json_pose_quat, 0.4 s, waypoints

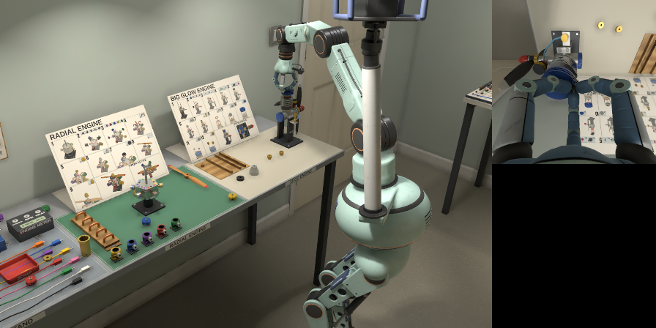R 463 -386 1056, 1 -1 -100, 75 67 0, 8, tips 0 -13 132, 10 6 133, -10 5 133. Base. Camera -341 1642 1871, 38 -79 -48, -90 -44 2
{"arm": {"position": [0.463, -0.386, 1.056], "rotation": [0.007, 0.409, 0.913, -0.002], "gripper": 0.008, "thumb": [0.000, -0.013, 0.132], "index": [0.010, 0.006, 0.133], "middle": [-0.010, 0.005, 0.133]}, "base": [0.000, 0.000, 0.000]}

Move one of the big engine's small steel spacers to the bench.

{"arm": {"position": [0.463, -0.386, 1.059], "gripper": 0.000, "thumb": [0.000, -0.010, 0.130], "index": [0.006, 0.003, 0.129], "middle": [-0.006, 0.003, 0.129]}}
